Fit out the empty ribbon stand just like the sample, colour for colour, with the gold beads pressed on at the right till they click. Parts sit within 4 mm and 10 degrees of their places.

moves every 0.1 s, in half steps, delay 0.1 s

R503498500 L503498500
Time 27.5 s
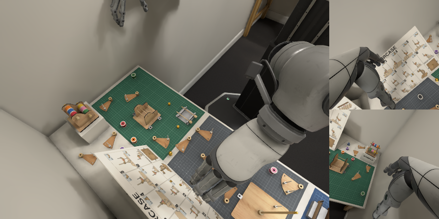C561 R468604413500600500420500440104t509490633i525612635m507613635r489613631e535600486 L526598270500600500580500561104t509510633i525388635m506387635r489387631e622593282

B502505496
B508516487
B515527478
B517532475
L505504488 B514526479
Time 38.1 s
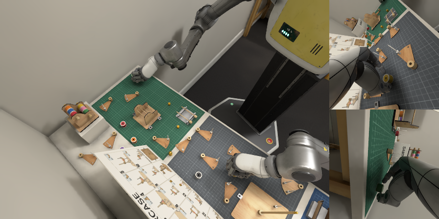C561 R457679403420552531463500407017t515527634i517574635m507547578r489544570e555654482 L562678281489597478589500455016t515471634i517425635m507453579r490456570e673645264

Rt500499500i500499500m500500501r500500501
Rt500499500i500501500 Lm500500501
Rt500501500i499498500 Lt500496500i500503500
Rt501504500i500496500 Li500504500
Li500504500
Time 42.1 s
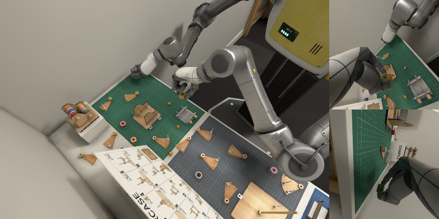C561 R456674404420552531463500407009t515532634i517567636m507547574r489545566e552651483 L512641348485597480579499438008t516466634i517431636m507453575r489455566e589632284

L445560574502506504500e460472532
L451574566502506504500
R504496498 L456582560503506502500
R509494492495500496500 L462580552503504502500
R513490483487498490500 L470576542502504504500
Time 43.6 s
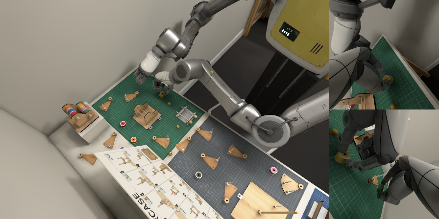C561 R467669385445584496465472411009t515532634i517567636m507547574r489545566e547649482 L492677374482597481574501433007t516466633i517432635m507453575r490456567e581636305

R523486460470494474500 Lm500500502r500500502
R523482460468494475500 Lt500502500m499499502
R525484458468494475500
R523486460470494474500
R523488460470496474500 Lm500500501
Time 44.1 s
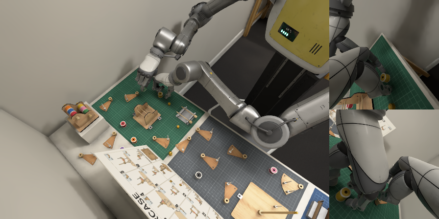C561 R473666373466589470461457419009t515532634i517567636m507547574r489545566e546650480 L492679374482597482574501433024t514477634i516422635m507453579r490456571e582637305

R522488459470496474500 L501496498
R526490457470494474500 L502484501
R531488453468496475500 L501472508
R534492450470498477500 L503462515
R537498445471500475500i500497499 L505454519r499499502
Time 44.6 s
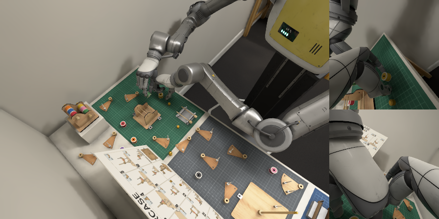C561 R477662363489583445455447429012t515528634i517565635m507547574r489545566e543647480 L493678372480597484575504434024t514477634i516421635m507453580r490458569e584638302

R537504443474502478500 L504446521r498499503
R537514443476506482500t501509499 L504446524r498498505
R530530448483508489500 L500456526486510492500r498497506
R527544452t501508499 Lr499496506
R528540461492510497500 Lr499496506
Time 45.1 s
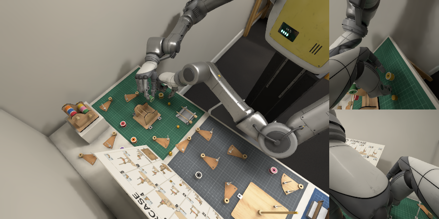C561 R480659355506571430449442436010t515530634i517565635m507547574r489545566e537643480 L496671371479597488576508436024t514477634i516421635m507453580r489459567e586639299

Lr500496505
hold
hold
L503490487
L514488473r500500501
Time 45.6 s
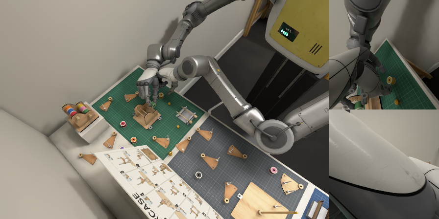C561 R482663351511569429446444437009t515532634i517566636m507547574r489545566e537646477 L496669373479596483574504432023t514477634i516421635m507453580r489455574e583636301

L525482458
L535474449r501501499
L548462436e525488436
L556454427r501501498
L562454434r500501498
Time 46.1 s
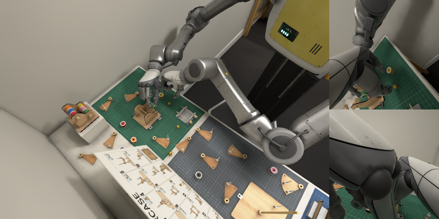C561 R483664350507570429445443439009t515532634i517567636m507547574r489545566e542651474 L503665364481596481573501432024t514477634i516421635m507453580r489455574e587635291

L557460440
L543470455
L529478469
L517488485
hold
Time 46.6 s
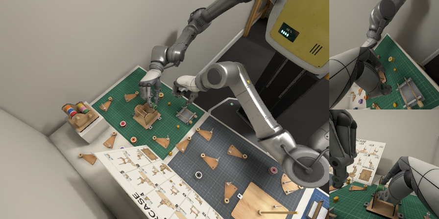C561 R483664350504569428445441441009t515532634i517567636m507547574r489545566e544653473 L515657351482597482574501433024t514477634i516421635m507453580r489456572e595633277

hold
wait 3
L504498498
hold
hold
hold
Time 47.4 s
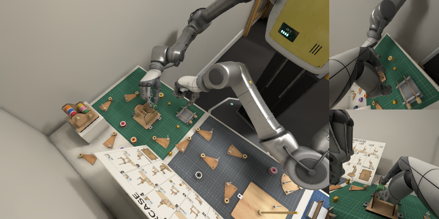C561 R483664350504569428445441441009t515532634i517567636m507547574r489545566e544653473 L515656350483597482574501433024t514477634i516421635m507453580r489456572e595632277

R501502498500498500500 L510492480502496501500
R500506497 L519488456502494501500
R498512493 L530482429503490502500
R497518490 L538480413503486502500
R496522489 L542476401503484502500
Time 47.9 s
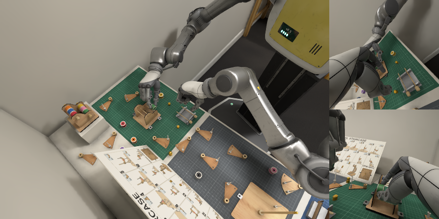C561 R482667350505569428445441440009t515532634i517567636m507547574r489545566e543652473 L519654340482597482577503437024t514477634i516421635m507453580r489456572e601632271

R497524490 L541476398503484502500
R499520492 L543476396503484502500
R501512493 L543476396503482502500
R502506494 L544474395503482502500
Rt500503500i501496499 L544476395503484502500
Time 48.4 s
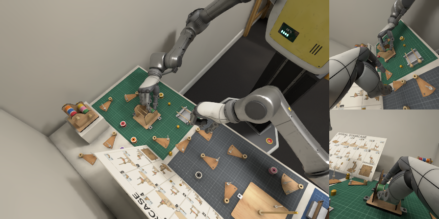C561 R481672347505569428445441440009t515532634i517567636m507547574r489545566e542652471 L529648313482597483586507449024t514477634i516421635m507453580r489456572e621629256

Rt500501500i500499500 L543476396503484502500
Rt500499500i500501500 L540476399503484502500
L537478410503484502500
R501500498t500499500i500501500 L533480422502486501500
Rt500499500i500501500 L524486443502490501500
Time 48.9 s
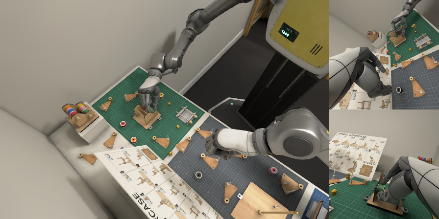C561 R481672347505569428445441440011t515530634i517568636m507547574r489545566e542653471 L539642288482597484592511462024t514477634i516421635m507453580r489456572e643622246

Rt499497500i499503500 L515490461502494501500
Rt499494500i499507500m500500502r500500502 L509494479
R502498501t499494500r500499503
Rm500500502r500499504
Rt500501500m500500502r500499503
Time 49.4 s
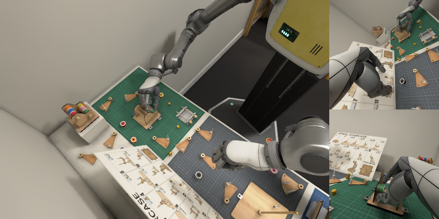C561 R481672347505569428445441440020t514524634i516574636m507547576r489544568e542653471 L542640281482597484593512465024t514477634i516421635m507453580r489456572e651618244

Rt500503500m500500502r500500502
Rm500500502
Rm500500502r500500501 L500498503
Rm499500502
Rm499500502 L500500503
Rr501500501
hold
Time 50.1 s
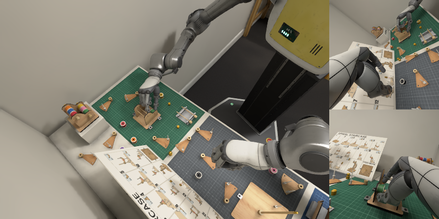C561 R481672347505569428445441440018t515527634i516575636m507547579r489543571e542653471 L542640281482597484593512465024t514477634i516421635m507453580r489456572e650618244

hold
R505484506
R510468513
R513454523498500499500
R515452532499502494500t500499500r499500500
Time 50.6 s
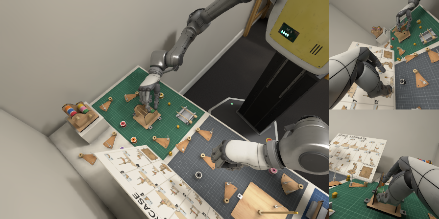C561 R482668349505569428445441440018t515527634i516575636m506547580r490543572e543653472 L541641281482597484593512465024t514477634i516421635m507453580r489456572e650618244

R514468541499506484500t499496500i500503500
R513490545498510473500
R512506547499514466500
R510512546500516464500
R510514546500516464500
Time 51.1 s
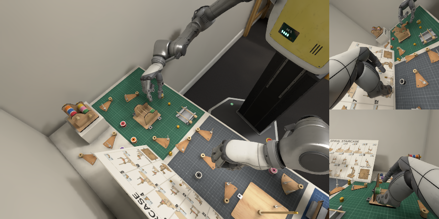C561 R486664359512567426430453446023t514523634i516578636m506547580r489543572e550653478 L542641281482597484593512465024t514477634i516421635m507453580r489456572e650618244

R510516546499516466500
R510516546499516466500
R511516544499514466500
R510514543500514464500
R508514545500514467500
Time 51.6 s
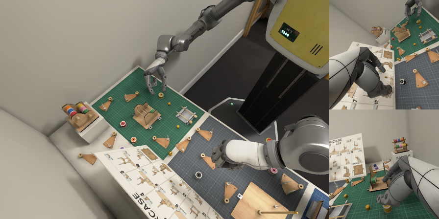C561 R488668371522560423412477457023t514523634i516578636m506547580r489543572e560656483 L542641281482597484593512465024t514477634i516421635m507453580r489456572e650618244

R508512539501514470500
R509512535500512474500
R507508523499508482500
R505506516500506487500
R503500510
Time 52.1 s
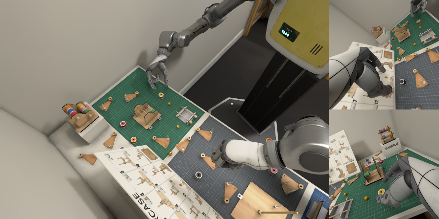C561 R490671379527554420406498467023t514523634i516578636m506547580r489543572e566656486 L542641281482597484593512465024t514477634i516421635m507453580r489456572e650618244

hold
hold
hold
R499514489t500503499i500496499
R494528478t501507499i501493499m500500498r500500498
R496532476t501503500i500497500m500500501r501500500
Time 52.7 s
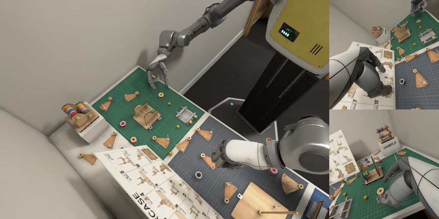C561 R490672379527554420405500468022t514523634i516577636m506547580r489543572e567656486 L542641281482597484593512465024t514477634i516421635m507453580r489456572e650618244

R499528482t500502500i500498500m501500500r500500499
R504522488t500503499i500497499m500500498r500500498
R506518489t500499500i499500500m500500501r500500501
R505512494t500499500m500500501r500500501
R502508497
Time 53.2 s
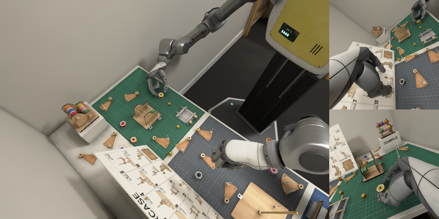C561 R490679374527554420405500468014t515529633i517572635m507547578r489543570e567659481 L541641281482597484593512465024t514477634i516421635m507453580r489456572e650618244

Ri500501500
hold
R503500500501500498500
Ri500498500
Rt501504501i500495500
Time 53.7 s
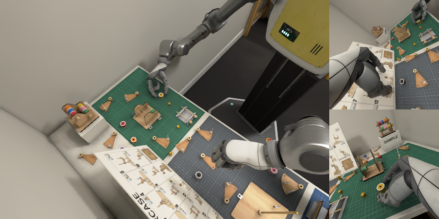C561 R490680374527554420405499468017t515527634i516575636m507547580r489543571e567659481 L542641281482597484593512465024t514477634i516421635m507453580r489456572e650618244

Ri500495500
Ri500494500
Rt501505500i500494500
Rt501505500i500494500
Rt500503499i500497499
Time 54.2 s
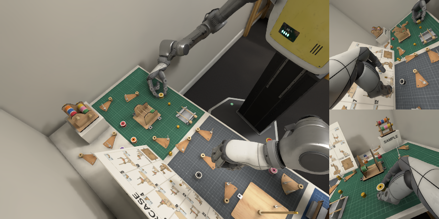C561 R490680374527555421405500468011t515531635i516569636m507547580r489543571e567660481 L542641281482597484593512465024t514477634i516421635m507453580r489456572e650618244

R503492500t500505498i501495498m500500498r500500498
R503484500t500505498m500500497r500500497
R500470500t501508499i501493499m500500496r500500497
R500462500t501507499m500500497r500500497
R502470501
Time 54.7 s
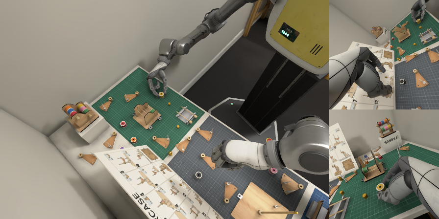C561 R490677374527554420405500468009t515532634i517567636m507547577r489543569e567659481 L541641281482597484593512465024t514477634i516421635m507453580r489456572e650618244

Ri501493498m500500498r500501498
hold
hold
R500496497505500506500
R501492493510502513500
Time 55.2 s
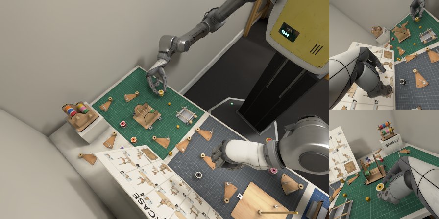C561 R490674374527554420405500468008t515532635i517567636m507547574r489544566e566659481 L541641281482597484593512465024t514477634i516421635m507453580r489456572e650618244

R500488487515502519500
R497486485519502525500
R496484482524500528500
R496484482525502530500
R498484480524502531500
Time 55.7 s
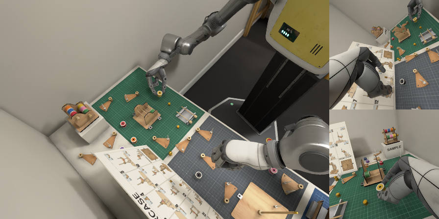C561 R488672371515569429406488468008t515532635i517567636m507547574r489544566e566662476 L542641281482597484593512465024t514477634i516421635m507453580r489456572e650618244

R498484480524502531500
R498484480527500531500
R496486482527500531500
R496486482524502531500
R499486482524502531500
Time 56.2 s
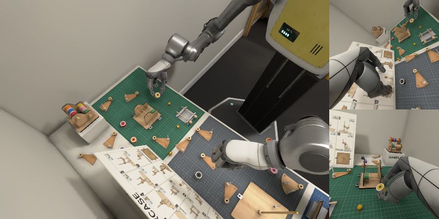C561 R486669367494585447411471464008t515532635i517567636m507547574r489544566e564665467 L542641281482597484593512465024t514477634i516421635m507453580r489456572e650618244

R499486482525502530500
R498486480525502530500
R498488480525502530500 L502498501
R498490480525500530500
R498490480524500531500
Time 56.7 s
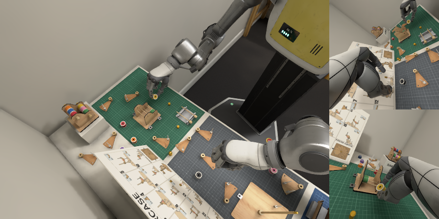C561 R484666363469589467420457458008t515532635i517567636m507547574r489544566e563668458 L542641281482597484593512465024t514477634i516421635m507453580r489456572e650618244

R496490482524500531500
R496488482524502531500
R496488482527502531500
R499490482525502530500
R499492482524500528500
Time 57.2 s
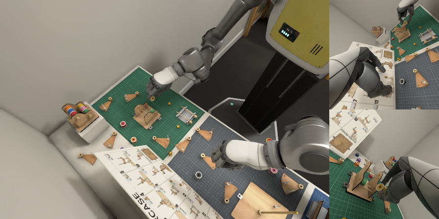C561 R482663358446583487433448448008t515532635i517567636m507547574r489544566e561669451 L542641281482597484593512465024t514477634i516421635m507453580r489456572e650618244

R497496485522500527500
R495500486518500522500
R493510487512500514500
R493520489505500509500
R494516495
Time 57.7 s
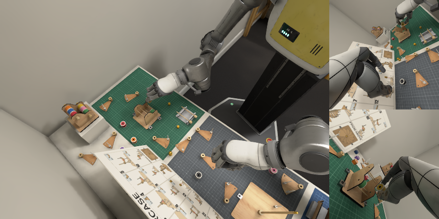C561 R480662354430571501444445438008t515532635i517567636m507547574r489544566e559669446 L542641281482597484593512465024t514477634i516421635m507453580r489456572e650618244

hold
hold
hold
R502502501501502498500
R500506500503504500500e493498492
R495514496503502500500
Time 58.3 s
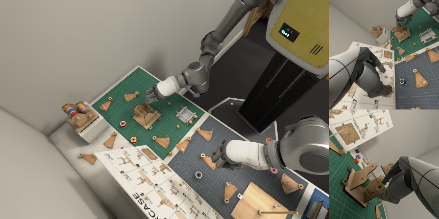C561 R479665354428570502444445438008t515532635i517566636m507547574r489544566e560670446 L542641281482597484593512465024t514477634i516421635m507453580r489456572e650618244

R494520495
R492524494
R492524494
R494518495
R494512498
